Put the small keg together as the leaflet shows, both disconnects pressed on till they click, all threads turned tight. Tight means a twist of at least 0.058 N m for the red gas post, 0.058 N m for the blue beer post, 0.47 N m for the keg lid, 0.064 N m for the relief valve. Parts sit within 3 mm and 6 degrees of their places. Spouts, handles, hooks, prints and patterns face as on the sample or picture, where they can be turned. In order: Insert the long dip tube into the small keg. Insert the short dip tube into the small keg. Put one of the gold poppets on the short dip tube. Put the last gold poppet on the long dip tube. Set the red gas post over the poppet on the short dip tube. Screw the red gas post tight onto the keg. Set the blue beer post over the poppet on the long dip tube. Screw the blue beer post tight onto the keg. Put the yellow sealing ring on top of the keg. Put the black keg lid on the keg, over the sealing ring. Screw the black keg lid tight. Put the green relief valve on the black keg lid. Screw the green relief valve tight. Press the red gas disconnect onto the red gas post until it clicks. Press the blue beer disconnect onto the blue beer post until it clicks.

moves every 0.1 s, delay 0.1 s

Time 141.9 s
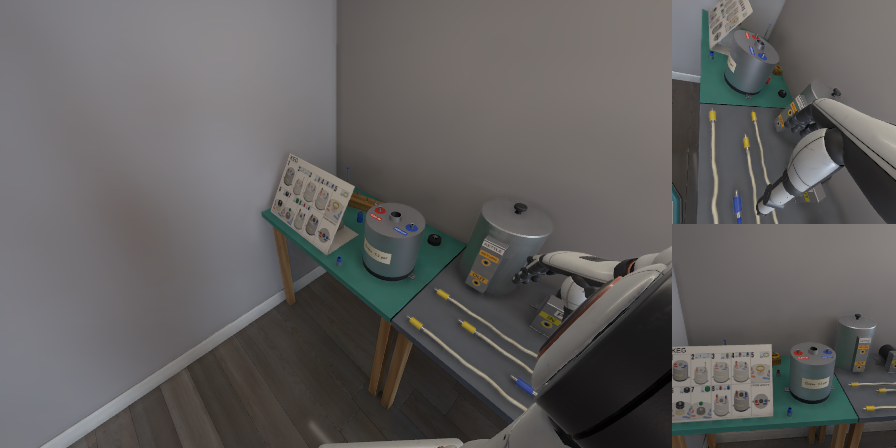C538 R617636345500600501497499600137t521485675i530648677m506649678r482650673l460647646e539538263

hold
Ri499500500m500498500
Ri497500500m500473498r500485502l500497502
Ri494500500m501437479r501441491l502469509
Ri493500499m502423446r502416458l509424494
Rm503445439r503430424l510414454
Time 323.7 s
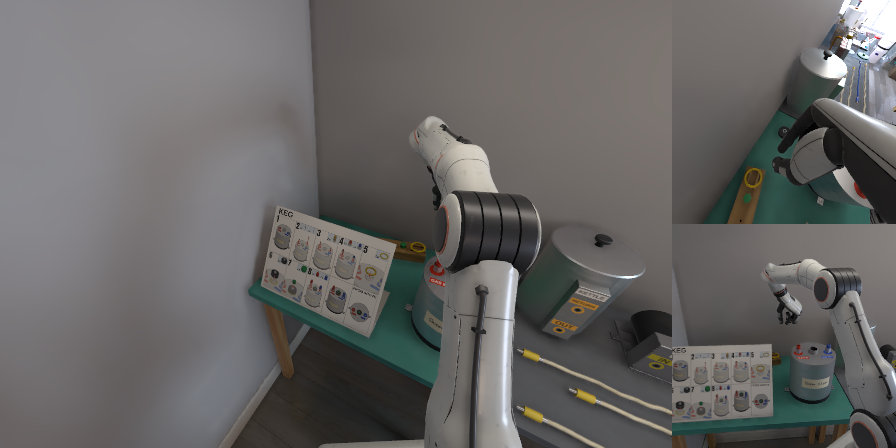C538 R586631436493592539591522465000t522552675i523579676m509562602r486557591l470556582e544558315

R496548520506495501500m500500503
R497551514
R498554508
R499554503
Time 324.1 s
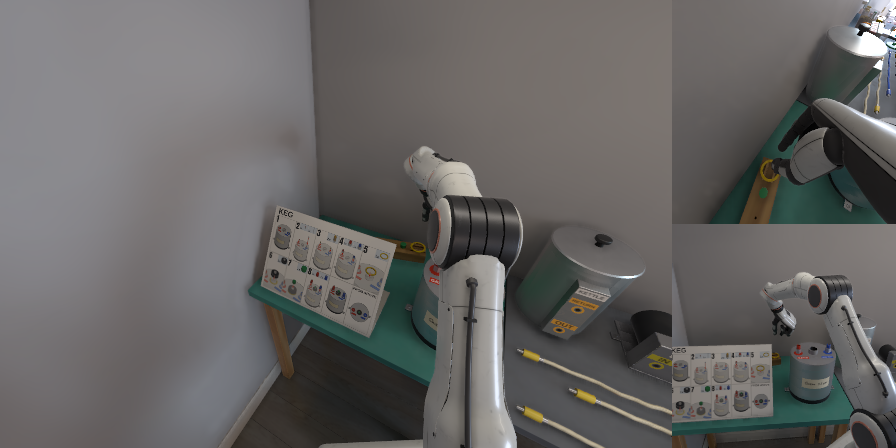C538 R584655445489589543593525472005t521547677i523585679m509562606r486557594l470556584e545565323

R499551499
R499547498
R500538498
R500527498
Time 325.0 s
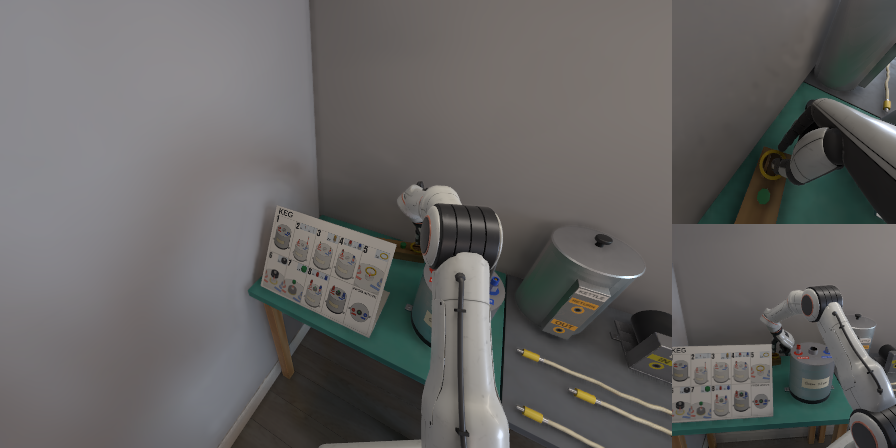C538 R584679446489589544593525472006t521547677i523585679m509562606r486557594l470556584e546572329

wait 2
R505505500
R510512501
R509514500501500501500
R504511499
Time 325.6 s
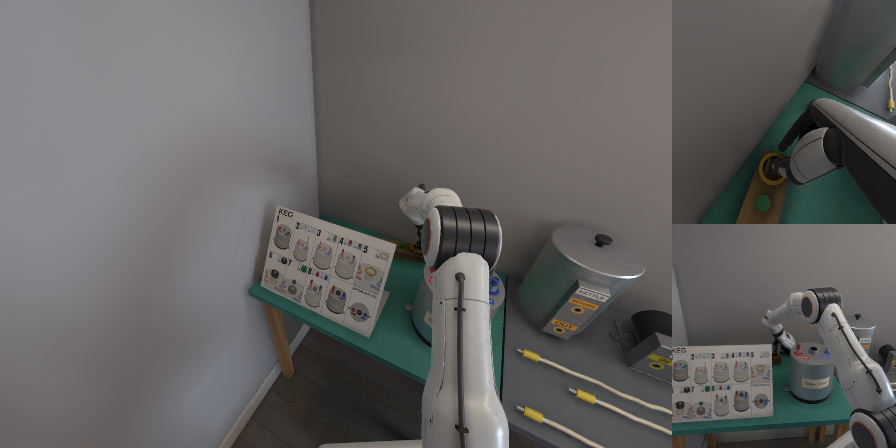C538 R587683446489589544593526472006t521547677i523585679m509562606r486557594l470556584e548574331

R501505499
hold
hold
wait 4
Rt500507500i500494500
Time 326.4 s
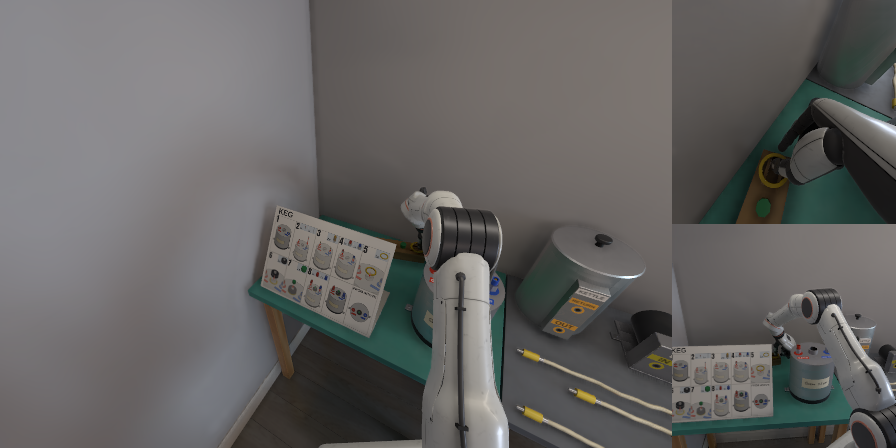C538 R587684446489589545593526473006t521547677i523585679m509562606r486557594l470556584e548575331

hold
Rt500507500i501493500
Rt500506500i501493500
Rt500505500i501493500
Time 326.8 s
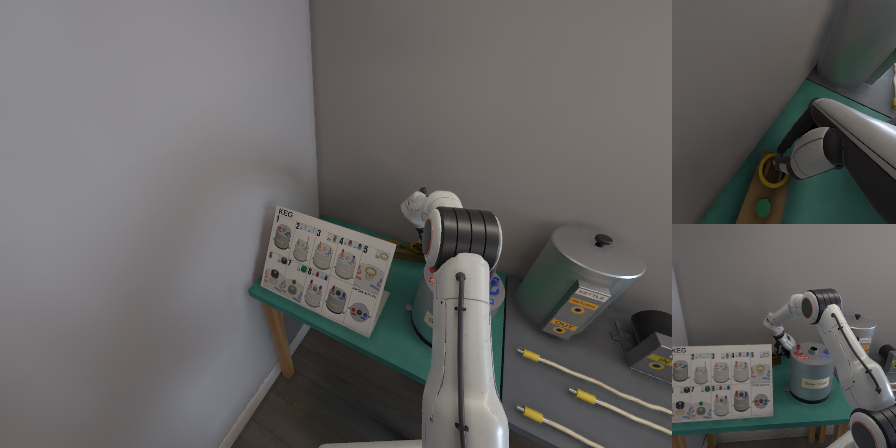C538 R587684446489589545593526473000t522554677i523579679m509562606r486557594l470556584e548575331

Rt500506499i501492498
Rt500508499i501492498
Rt500507498m500500499r500500499
Rt501511497i502489497m500500496r500500496l500500497
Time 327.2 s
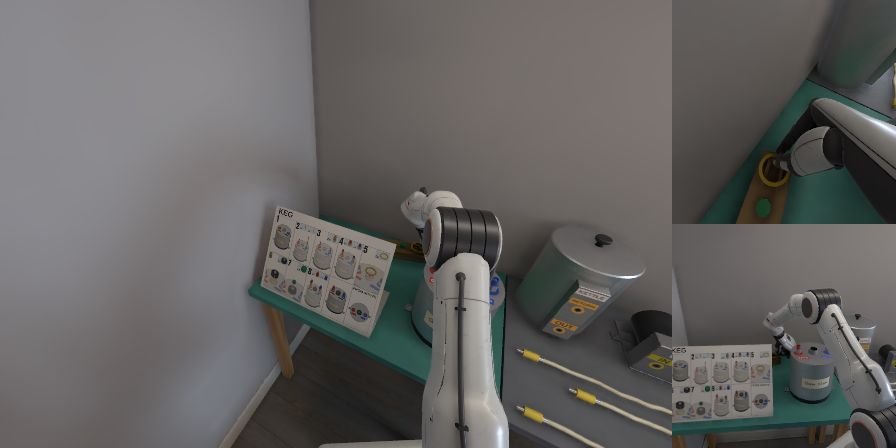C538 R587684446489589545593526473000t521555678i523577679m509562605r486557594l470556584e548575331

Rt501513496i502487496m500499495l501500496
Rm500500495r500500496l501501496
Rm500500495r500500496l501501496
Ri502488496m500500496r500500496
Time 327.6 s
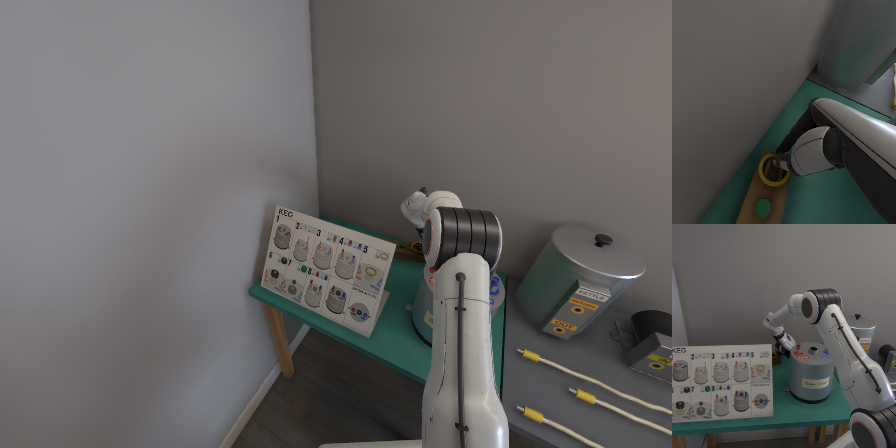C538 R587684446489589545593526473000t521555678i523575679m509562599r486557589l470557580e548575331

Rm500500496r499501496l500501497
Rm500500496r499501496l500501497
R500491499m500500496r500501496l500501497
R500476499m500500496r500501496l500501497
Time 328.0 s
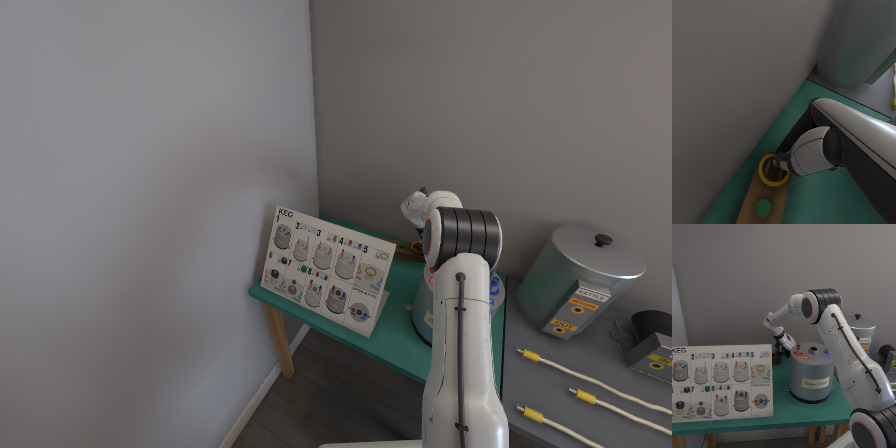C538 R587683446489589545593526473000t521555678i523575679m509562594r486558584l469558576e548574331

R500461499m500501496l500501497
R500450498r499502498
R500446494m500502498r499502498
R500445490
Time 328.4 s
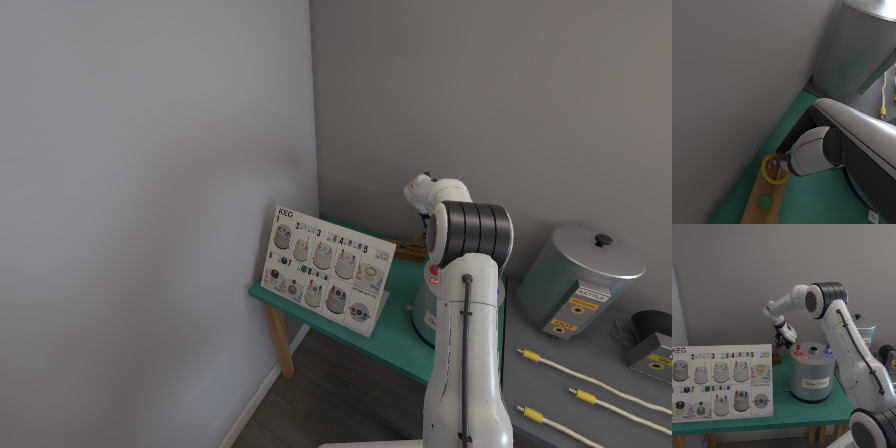C538 R587667446489588545593526473000t521555678i523575679m509563590r486559581l469559573e547569327

R499446484499503499500r500502499
R498449478499508498500
R496454471498513497500
R497459465497517496500
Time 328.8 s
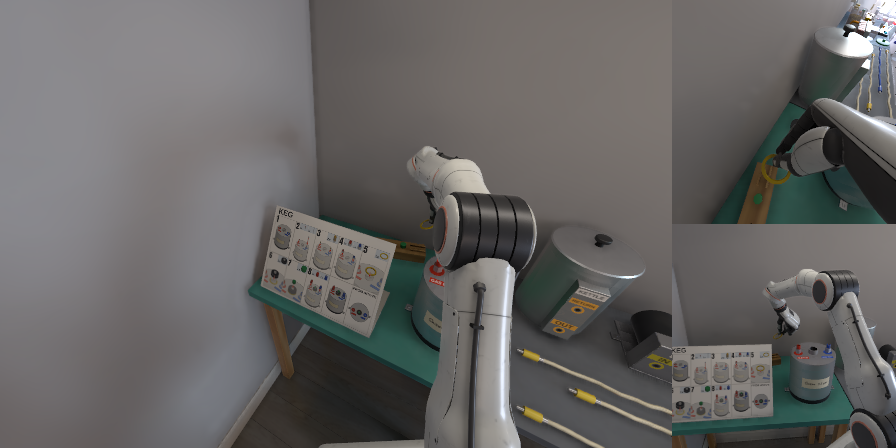C538 R587642436496589545590523463000t521555678i523575679m509564589r486561580l469559572e544558315

R497465459497519495500
R496473455497519495500
R496479452496519496500
R496483450495519497500
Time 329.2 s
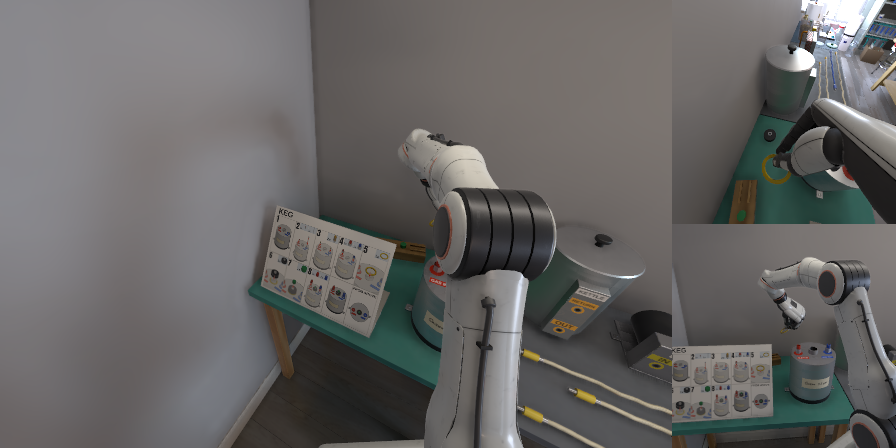C538 R586629417514590541577516438000t521555678i523575679m509564589r486561580l469559572e540551306

R497487449495519496500
R498490447495519496500
R498491448495519497500
R498491448494520498500
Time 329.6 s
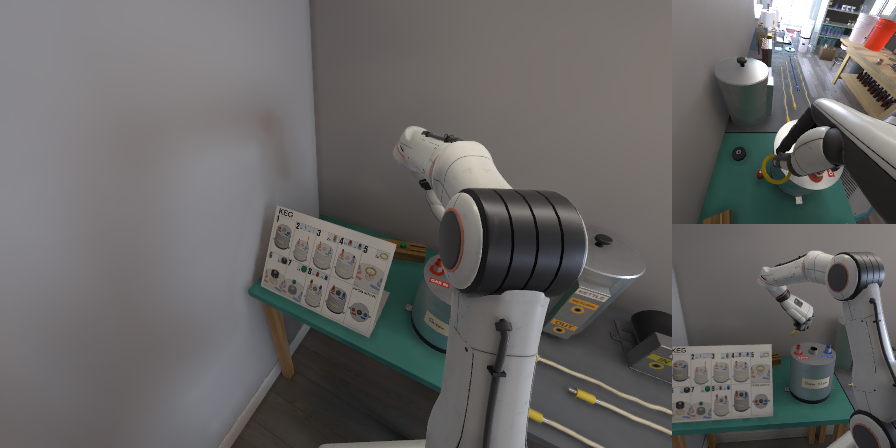C538 R586624394528591531558509419000t521555678i523575679m509564589r486561580l469559572e539547298

R497492449494520498500
R498493452494518498500
R499500462495514498500
R500511477496509499500
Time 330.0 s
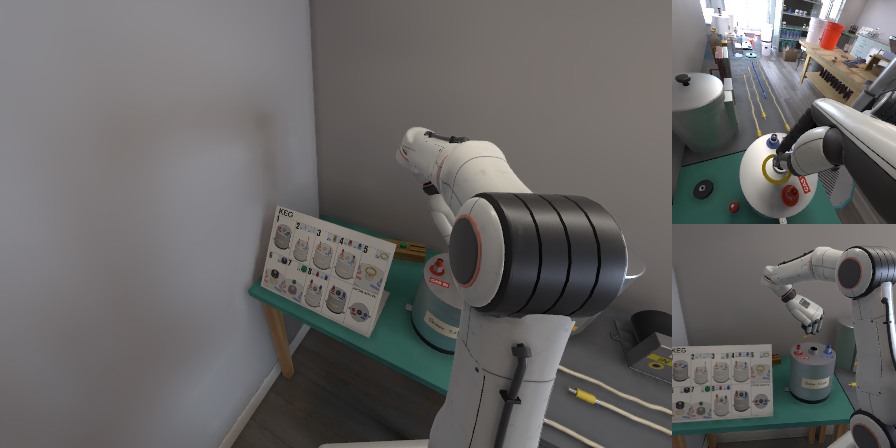C538 R585621374536592517537503407000t521555678i523575679m509564589r486561580l469559572e539544292

R500515489497505500500
hold
hold
R501500499
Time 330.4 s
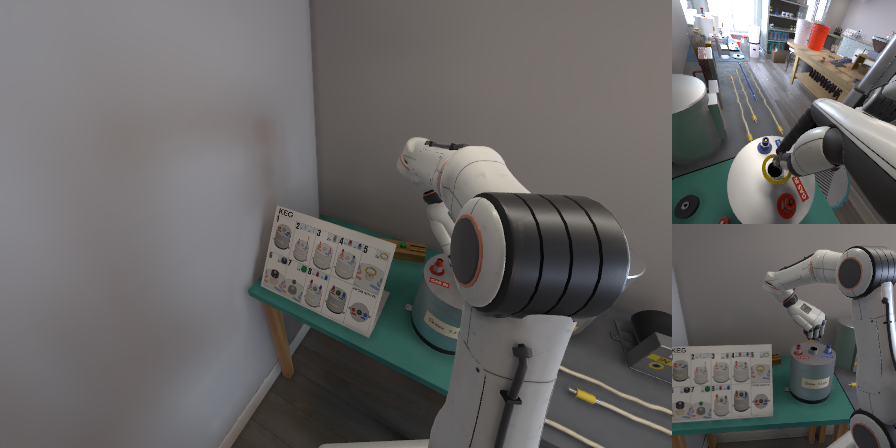C538 R585625371537592514533501405000t521555678i523575679m509564589r486561580l469559572e539544293

hold
hold
R500499499
hold
hold
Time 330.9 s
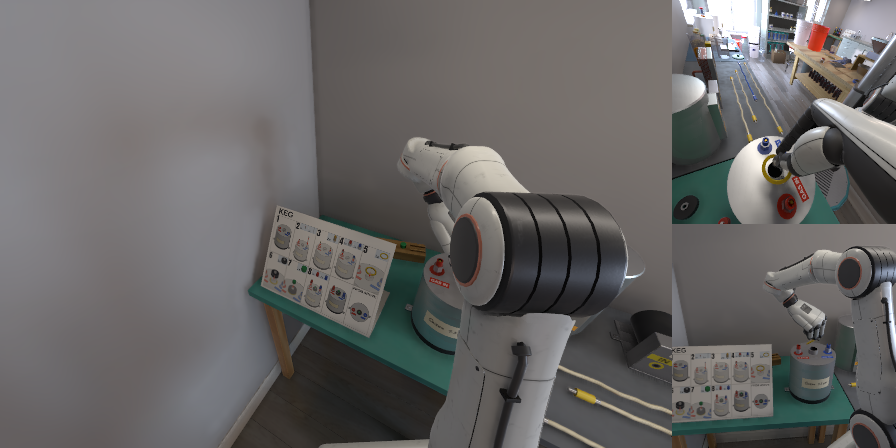C538 R585625371537592513533501405000t521555678i523575679m509564589r486561580l469559572e539544293

hold
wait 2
R499506500
R499513500
R500517500
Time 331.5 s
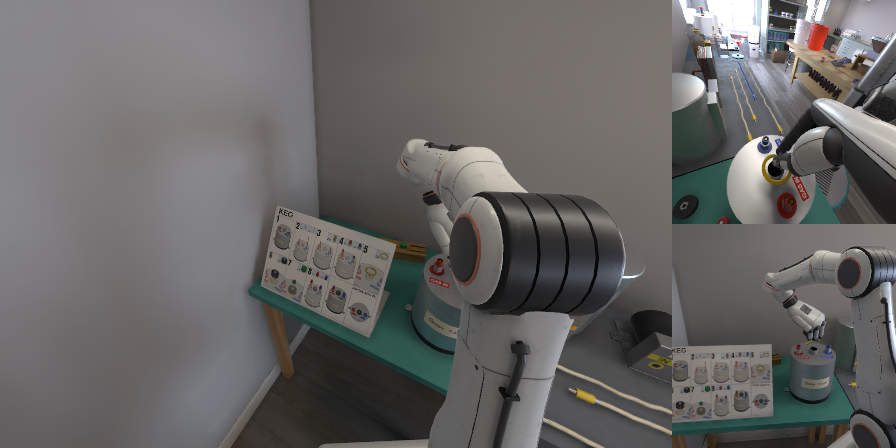C538 R585628372537592513532500405000t521555678i523575679m509564589r486561580l469559572e539545294

R500515499
R501513495
R503511490
R504507488
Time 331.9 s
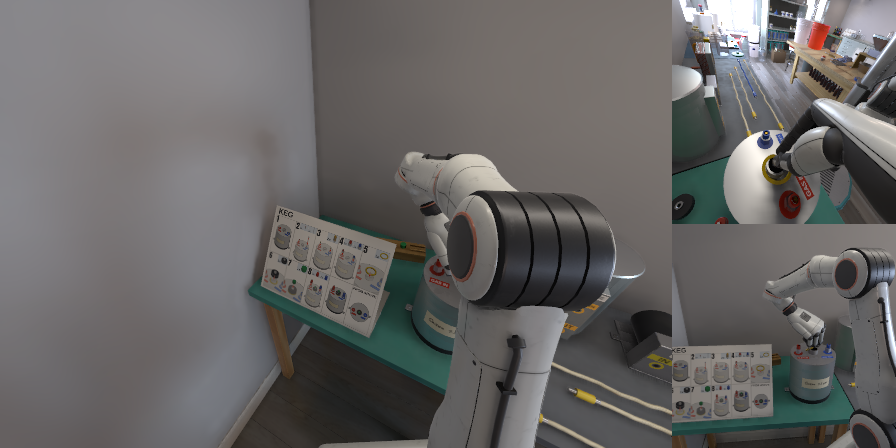C538 R585635370537592513532500405000t521555678i523575679m509564589r486561580l469559572e539545294

R504504488
R503502492
hold
R500499499
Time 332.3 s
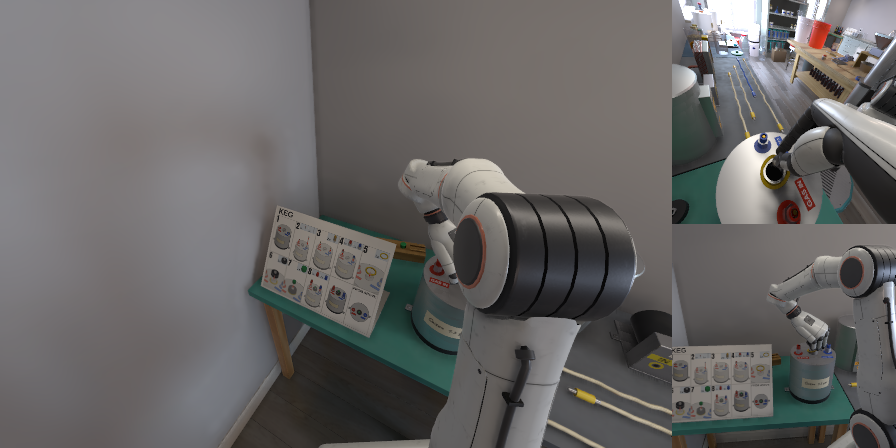C538 R587636367537592513533501405000t521555678i523575679m509564589r486561580l469559572e539544292

hold
hold
Rt501505498i501497499m500499503r500499502l501499502
Rt500491499i498513501m500499508r500497509l501499505
Rt500481499i498523501m500498514r500498507l502496508
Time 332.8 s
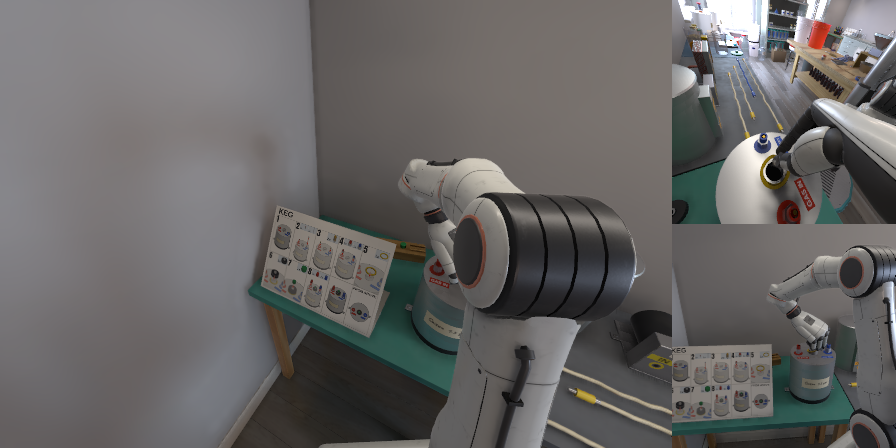C538 R586636367537592513532501405000t522554678i524576679m509563591r486560581l469558574e539544292

Rt500480498i498518498m500499512r500498510l501498509
Rt500487499i499513498r500499507
Rm500500503r500498504l500500504
Rt500499500r500500502
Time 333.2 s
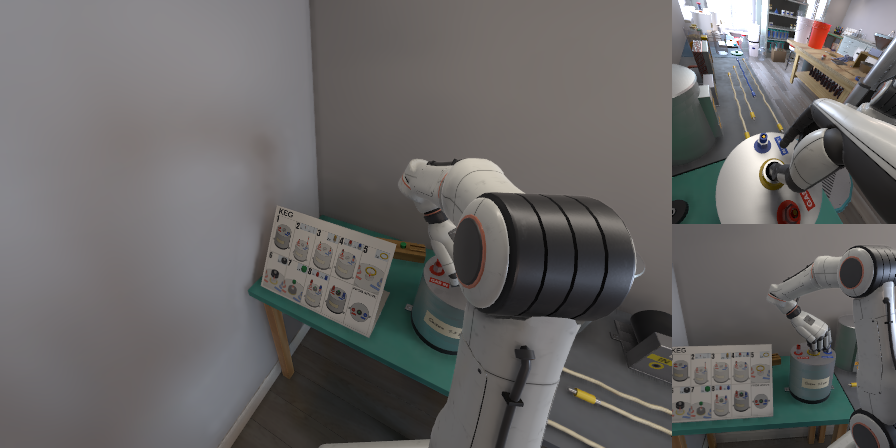C538 R586636367537592513532501405023t521535676i522596678m509562605r486557593l470556583e539544292

hold
hold
hold
R500494502499500503500t500496500i500504500
R501489505498500507500t500491500i500510500
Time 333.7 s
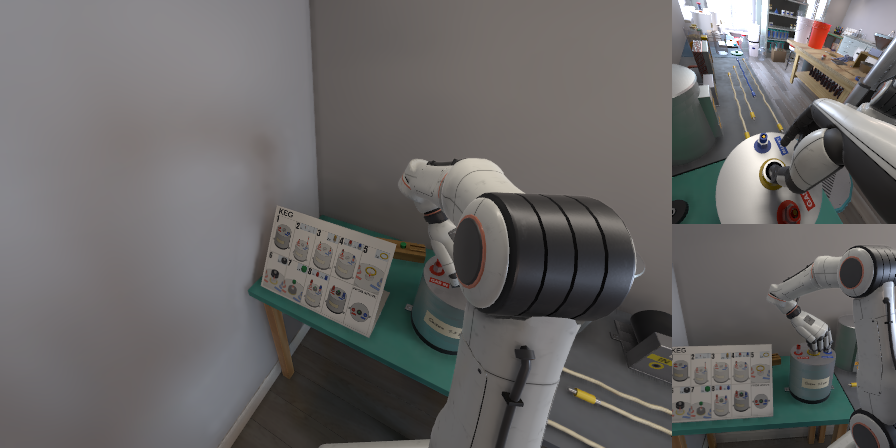C538 R586636367536592513532500405025t521534676i521598678m509562606r486557594l470555585e540544292

R502490507497500510500t500486500i500514500
R502494508496500513500t500488500i500511500
R502495508495500514500
R502496508495500514500
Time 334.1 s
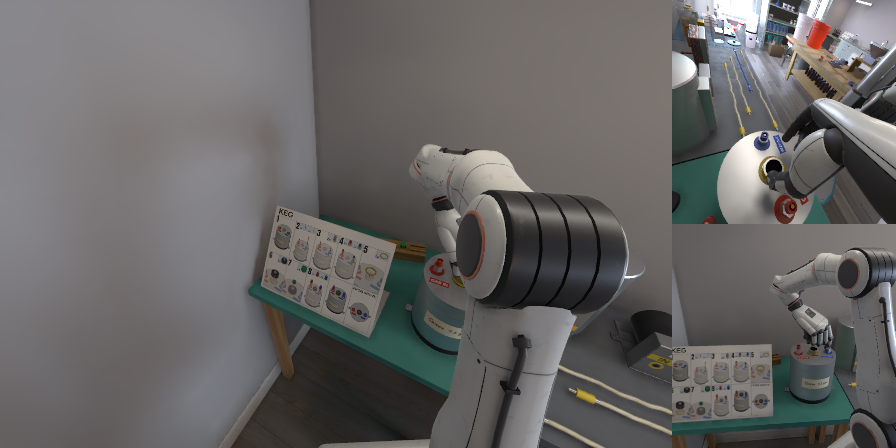C538 R586632370520598508532501405046t521520676i522613678m509562606r486557594l470555585e543546297

R501497508496500513500
R501498508496500512500
R501498505498500508500
hold
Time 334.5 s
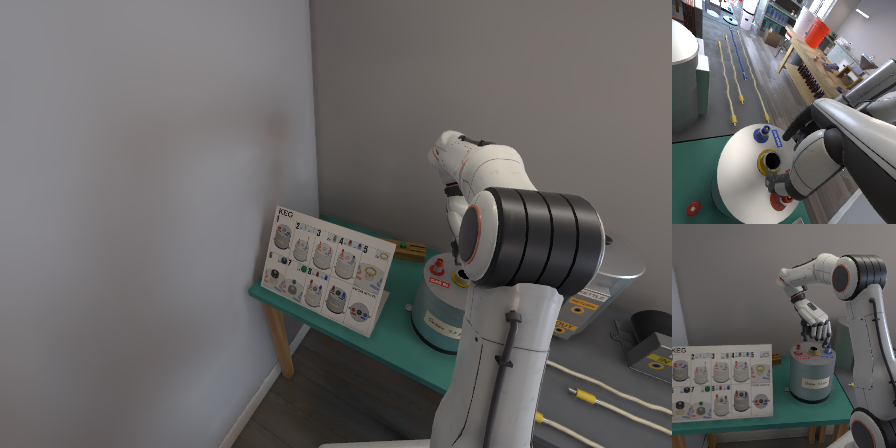C538 R585631373501600501532500405048t521519676i522613678m509562606r486557594l470555585e547550304

hold
hold
hold
hold
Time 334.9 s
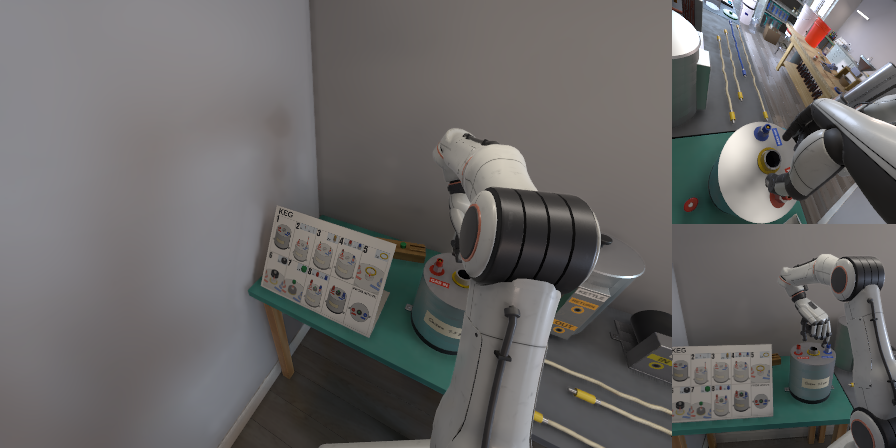C538 R585631374500600501532501405048t521519676i522613678m509562606r486557594l470555585e547550304

hold
R500505501501500501500
R499512503503500501500
R500516502
R500516500502500500500
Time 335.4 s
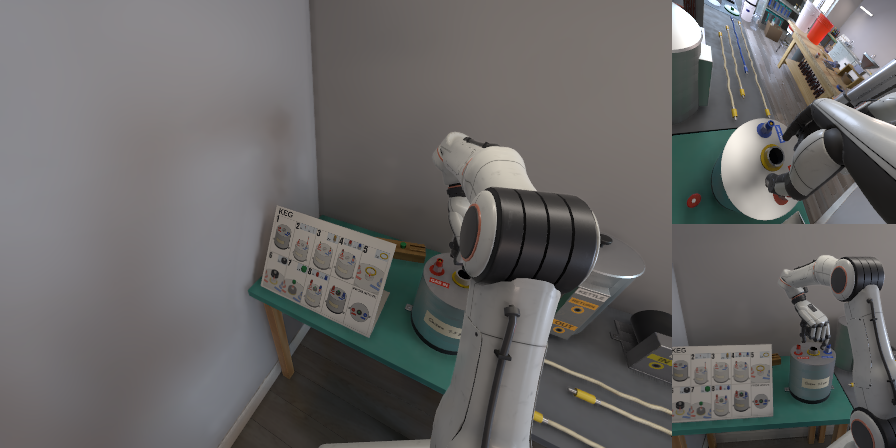C538 R585636375499600503532503405048t521519676i522613678m509562606r486557594l470555585e547551304

R500514499
R500511499
R500505501
R499501501
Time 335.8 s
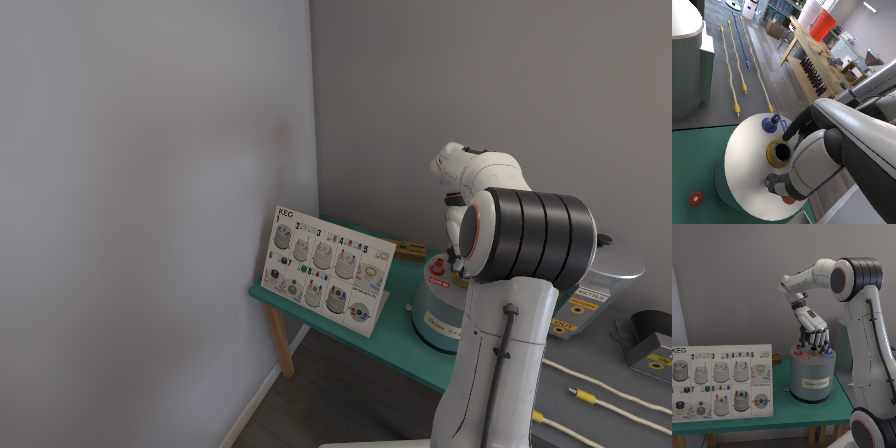C538 R585641375499600504532504405048t521519676i521614678m509562606r486557594l470555585e547551305

R499499501
R499499501
hold
hold
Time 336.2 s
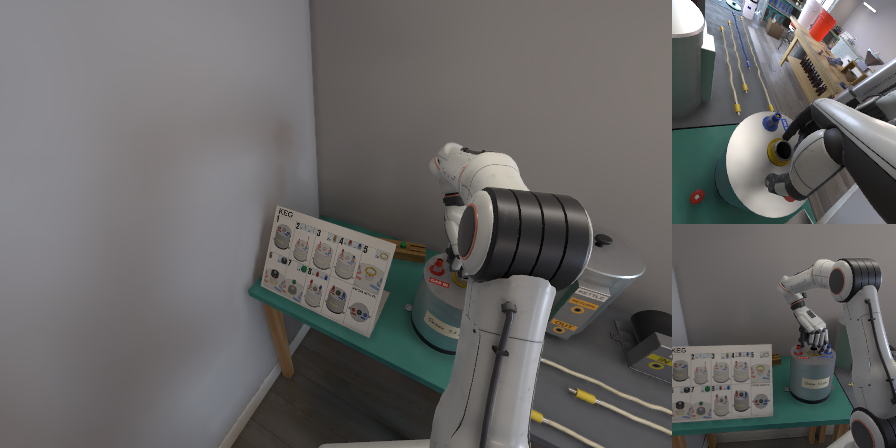C538 R585641376499600504532504405048t521519676i522614678m509562606r486557594l470555585e547551306

Ri500501501
hold
hold
R500500499i499501500
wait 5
R500499499
Ri500501499
R500499500
Ri501500500
hold
hold
Ri500499500
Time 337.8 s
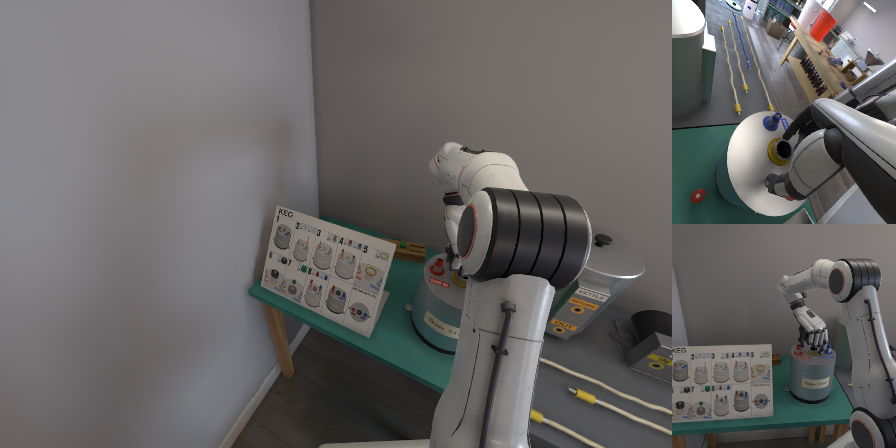C538 R585641377499600504532504405049t521518676i522614678m509562606r486557594l470555585e547552306

hold
hold
R499499499
R499499500
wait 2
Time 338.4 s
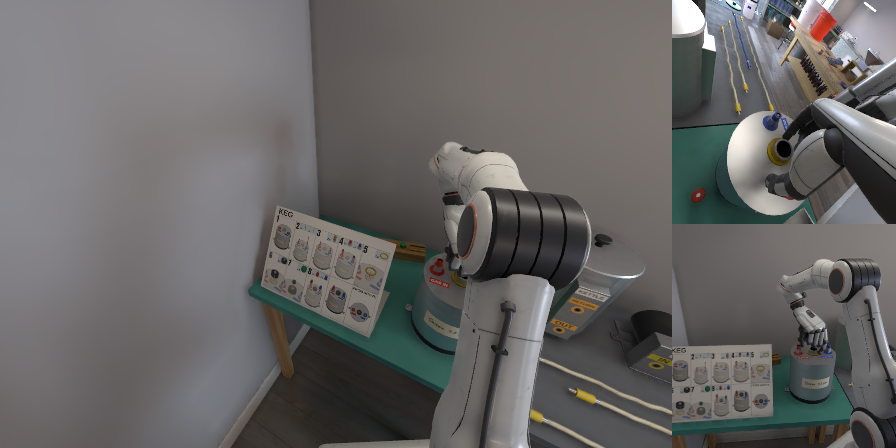C538 R584641377499600504532504405049t521518676i522614678m509562606r486557594l470555585e547552306

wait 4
R500484499
R501472501500498500500
R503476512500492500500
R506491524499486500500
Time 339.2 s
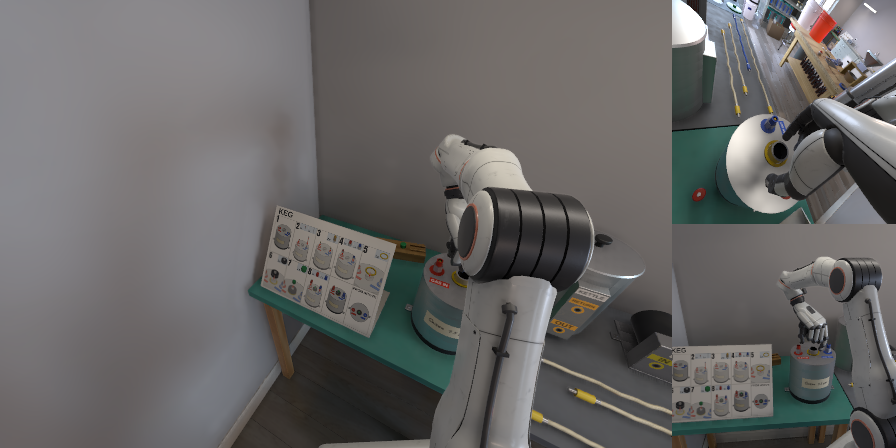C538 R585635377499600505533505406049t521519676i521614678m509562606r486557594l470555585e547551305

R509503533499482500500
R511510536499481500500
R512514536500481500500
R513515536501481499500
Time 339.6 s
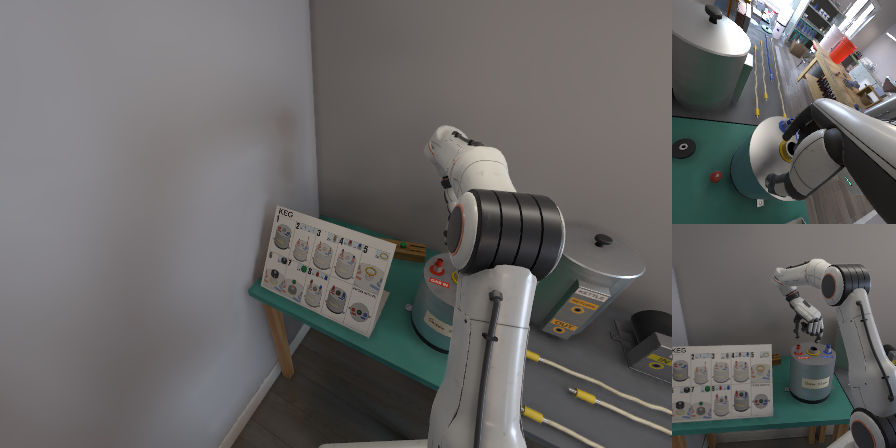C538 R589635392498600502558503418049t521519676i521614678m509562606r486557594l470555585e548558316

R516514533501481499500
R520514531501481499500
R525515528501481499500
R529515524502481499500
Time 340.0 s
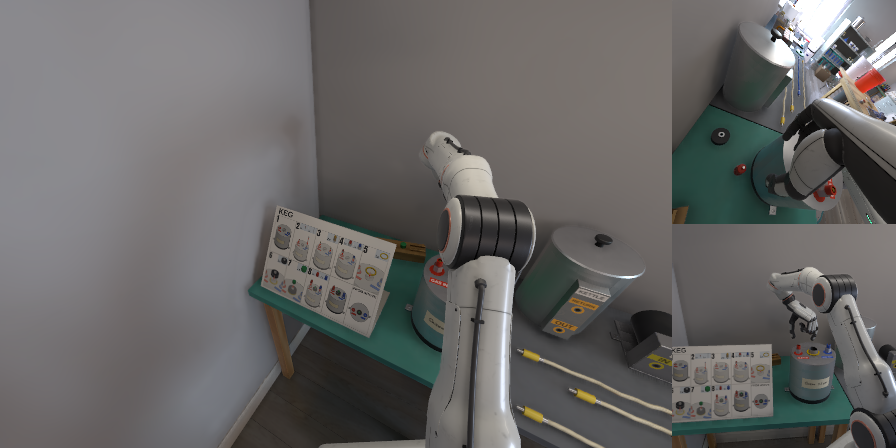C538 R596642406498600500578502438049t521519676i521614678m509562606r486557594l470555585e549565323

R533514518502481499500
R535514514502481499500
R535517511501481499500
R534520509501482499500
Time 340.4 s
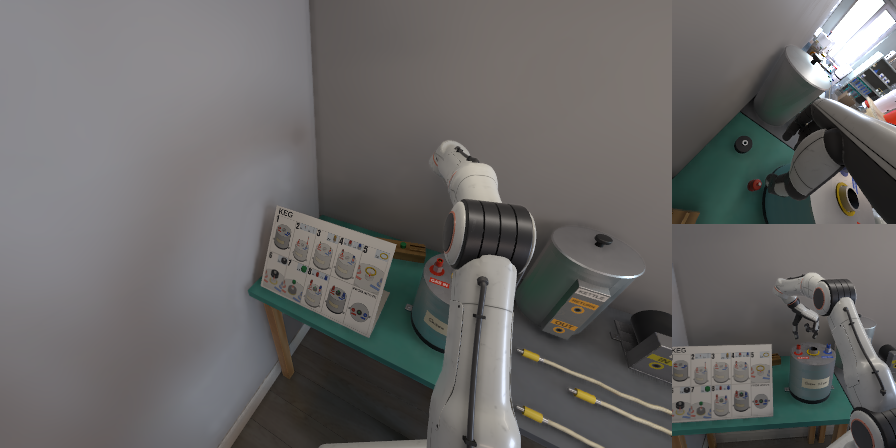C538 R611648414498600500593502462049t521519676i521614678m509562606r486557594l470555585e554567324

R530525507502482499500
R525530505502482499500
R520537504502485499500
R516542503502489499500
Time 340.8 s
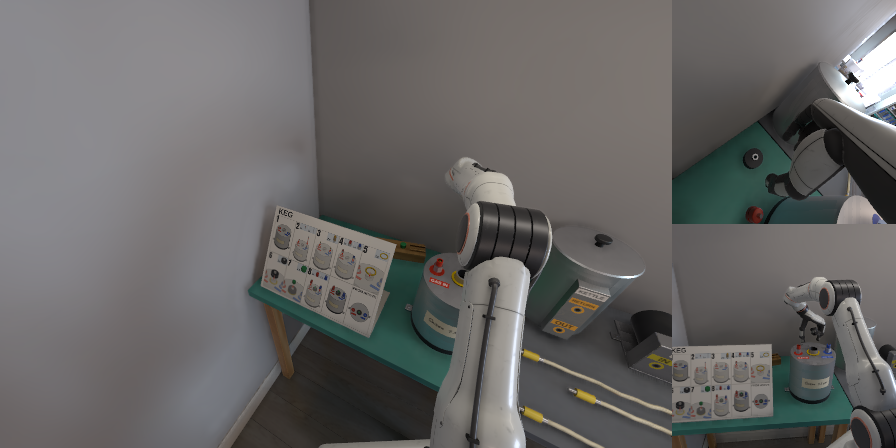C538 R623660417498600499599501488049t521519676i521614678m509562606r486557594l470555585e559568323

R511544501
R506543500501498499500
R502536500
R500527499
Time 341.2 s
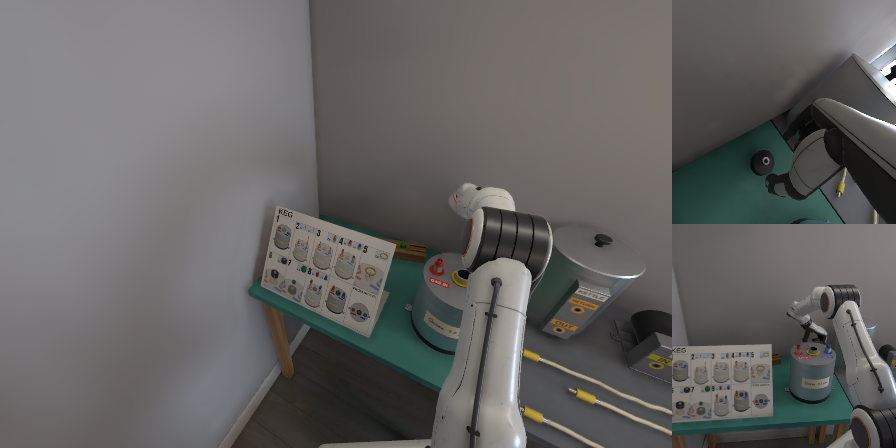C538 R627679418499600499600501495049t521519676i521614678m509562606r486557594l470555585e562574327

R500513499
R500504499
hold
hold
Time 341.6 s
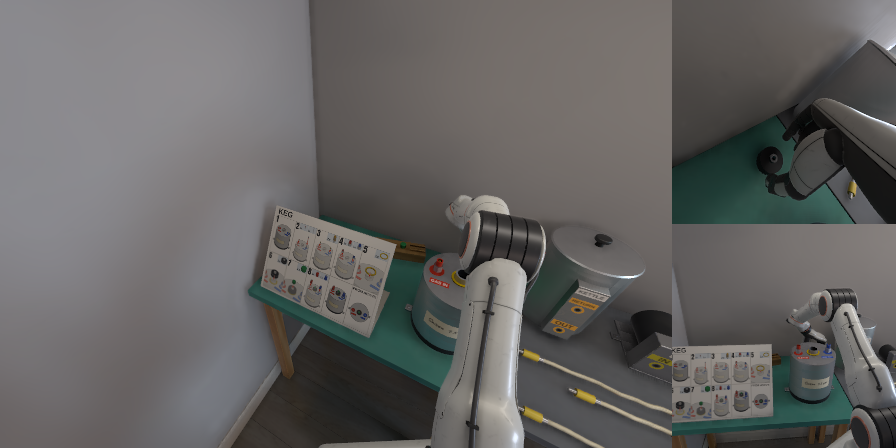C538 R627684419500600500600500495049t521519676i521614678m509562606r486557594l470555585e562575328

hold
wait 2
R499510499
R500520499
R500523499501501500500
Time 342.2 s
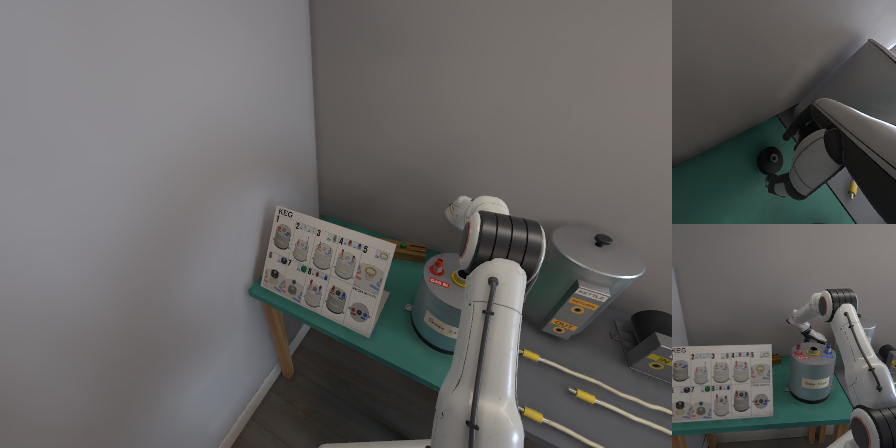C538 R627686419500600500600500495049t521519676i521614678m509562606r486557594l470555585e562576328

R500516500
R499509499
hold
hold
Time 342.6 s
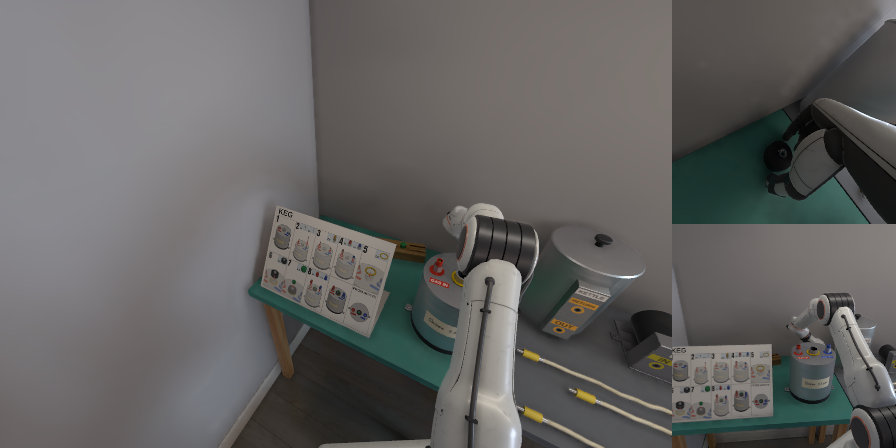C538 R627694419500600501600501495049t521519676i521614678m509562606r486557594l470555585e563579330

R500499499
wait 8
Rt500505500i500495500
hold
Rt500505500i500495500
Rt500504500i500495500
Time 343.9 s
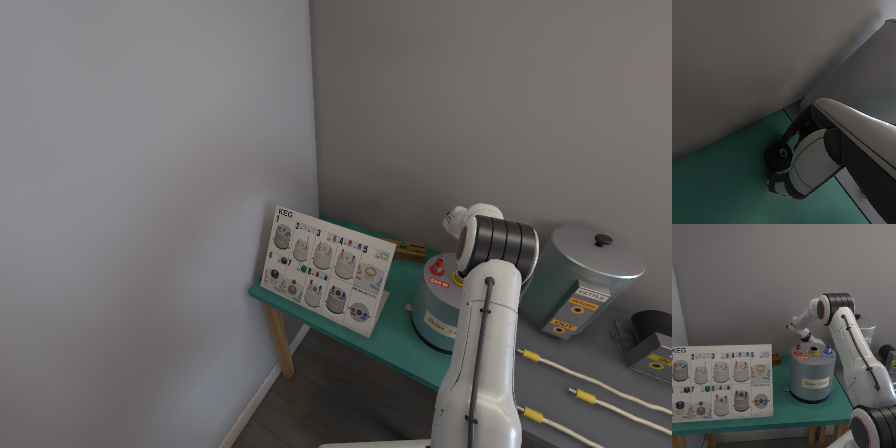C538 R627694419500600501600501495042t521523676i522610678m509562606r486557594l470555585e563579330

Rt500504500i500495500
Rt500504500i500495500
Rt500504500i500495500
Rt500504500i500495500
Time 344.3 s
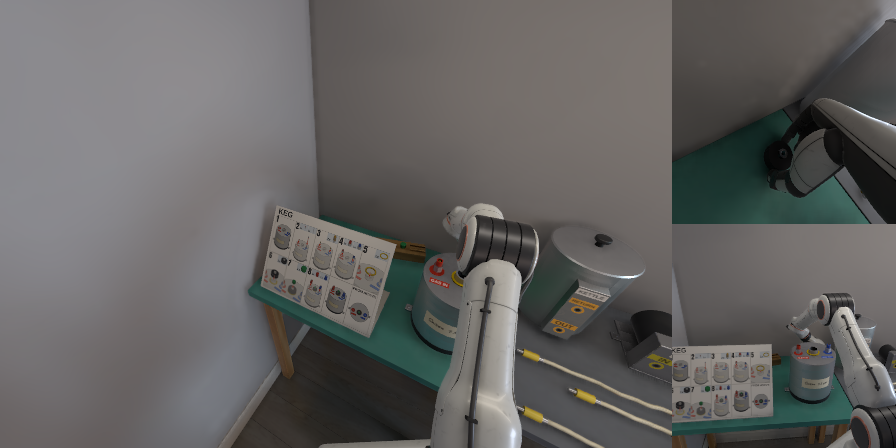C538 R627694419500600501600501495035t521527676i522604678m509562606r486557594l470555585e563579330

Rt500499500i500495500
Rt500502500i500497500
Rt501507499i501493498m500500497r500500497l500500498
Rt501513498i501490497m500499495r500500496l501500496
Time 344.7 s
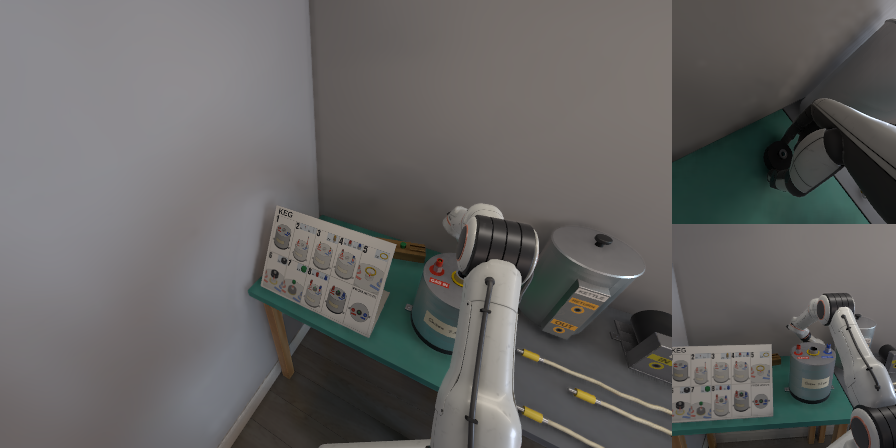C538 R627694419500600501600501494033t521528676i522601678m509562605r486557593l470555584e563579330

Rt501513498i501489498r500500496
Rt501513498m500500495r500500496l501501496
Rm500500495r500500496l501501496
Ri501488498r500500496
